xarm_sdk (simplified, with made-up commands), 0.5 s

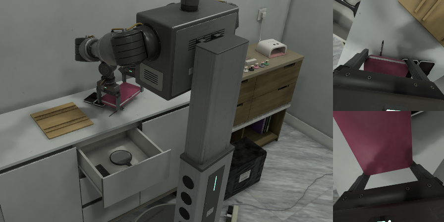R 580 -204 825, 0 -1 -100, 97 25 0, 107. L 523 10 824, 0 1 -100, 97 25 0, 107. Base. Camera -775 976 1828, 57 -62 -54, -71 -70 6
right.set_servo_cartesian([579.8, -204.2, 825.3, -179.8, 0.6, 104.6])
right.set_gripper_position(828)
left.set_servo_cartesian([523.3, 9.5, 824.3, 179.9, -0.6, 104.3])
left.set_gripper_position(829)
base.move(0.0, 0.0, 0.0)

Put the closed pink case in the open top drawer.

right.set_servo_cartesian([578.7, -201.0, 826.1, -180.0, 0.0, 104.8])
right.set_gripper_position(750)
left.set_servo_cartesian([522.9, 5.8, 825.9, 179.8, -0.2, 104.5])
left.set_gripper_position(752)
base.move(0.0, 0.0, 10.2)
